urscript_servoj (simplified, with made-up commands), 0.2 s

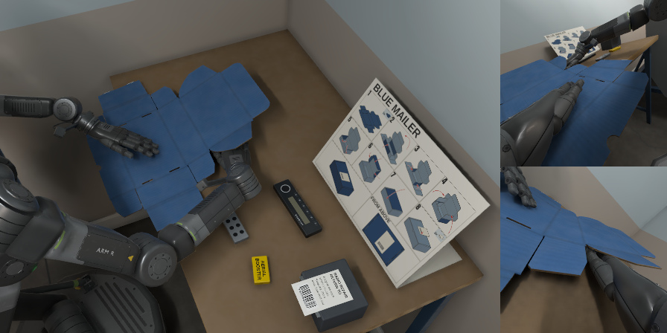R joints 32 16 -20 60 74 -57 -68, 564 -126 827, 17 28 -94, 49 81 33, 29, tips 56 104 74, 27 143 97, 4 153 102, -18 145 98, -40 123 85. L joints 7 42 -38 105 78 -34 -27, 345 90 831, -4 -46 -89, -67 67 -32, 29, tips 56 -104 74, 27 -143 97, 4 -153 102, -17 -148 94, -36 -125 83. Torso joints 384. Base. Camera 30 -821 1941, 41 47 -78, 75 -66 0
right: servoj([0.5584, 0.2856, -0.3466, 1.0545, 1.2946, -0.9896, -1.1783])
right: rq_move(178)
right: set_thumb([0.056, 0.104, 0.074])
right: set_index([0.027, 0.143, 0.097])
right: set_middle([0.004, 0.153, 0.102])
right: set_ring([-0.018, 0.145, 0.098])
right: set_little([-0.040, 0.123, 0.085])
left: servoj([0.1137, 0.7378, -0.6675, 1.8404, 1.3561, -0.5974, -0.4692])
left: rq_move(177)
left: set_thumb([0.056, -0.104, 0.074])
left: set_index([0.027, -0.143, 0.097])
left: set_middle([0.004, -0.153, 0.102])
left: set_ring([-0.017, -0.148, 0.094])
left: set_little([-0.036, -0.125, 0.083])
set_torso([0.384])
set_base([0.000, 0.000, 0.0000])

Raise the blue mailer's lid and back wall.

right: servoj([0.5635, 0.2898, -0.3508, 1.0780, 1.2849, -0.9974, -1.1483])
left: servoj([0.1209, 0.7105, -0.6872, 1.7738, 1.3834, -0.6028, -0.5179])
left: rq_move(178)
left: set_index([0.027, -0.144, 0.096])
left: set_ring([-0.017, -0.146, 0.096])
left: set_little([-0.039, -0.123, 0.085])
set_base([0.000, 0.000, -0.0002])
